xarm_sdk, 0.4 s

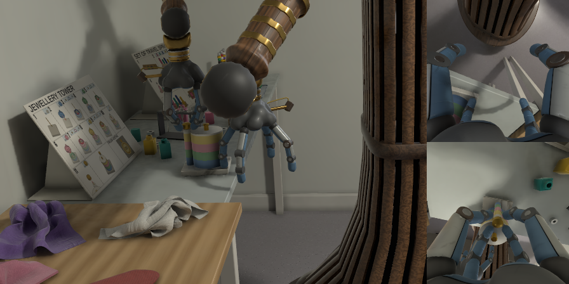R 489 31 144, 0 0 -100, -55 -83 0, 36, tips 0 -28 179, 28 0 179, 0 28 179, -28 0 179. L 290 110 38, -3 1 -100, -94 35 3, 180, tips 0 100 179, 100 0 179, 0 -100 179, -100 0 179. Base. Camera 173 1620 566, 14 -95 -29, -99 -12 -9
right.set_servo_cartesian([489.1, 31.2, 144.5, 179.8, -0.1, -33.6])
right.set_gripper_position(158)
right.move_thumb(0.0, -28.2, 179.1)
right.move_index(28.1, 0.1, 178.9)
right.move_middle(0.3, 27.8, 178.8)
right.move_ring(-27.9, 0.0, 178.6)
left.set_servo_cartesian([290.1, 110.3, 38.0, 178.1, -0.1, -110.5])
left.set_gripper_position(784)
left.move_thumb(0.0, 99.9, 178.8)
left.move_index(99.7, -0.2, 178.7)
left.move_middle(0.2, -99.9, 179.0)
left.move_ring(-99.7, 0.0, 178.8)
base.move(0.0, 0.0, 0.0)

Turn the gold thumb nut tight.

right.set_servo_cartesian([489.6, 31.5, 144.8, 180.2, 0.0, -15.1])
right.set_gripper_position(159)
right.move_index(27.7, 0.3, 179.1)
right.move_middle(0.3, 28.1, 178.9)
right.move_ring(-27.5, 0.4, 178.7)
left.set_servo_cartesian([290.3, 111.1, 33.5, 175.9, 0.1, -110.4])
left.set_gripper_position(790)
left.move_thumb(0.0, 99.4, 178.6)
left.move_index(99.6, -0.2, 178.3)
left.move_middle(-0.9, -100.9, 179.0)
left.move_ring(-99.6, 0.0, 178.4)
base.move(0.1, 0.0, 0.0)
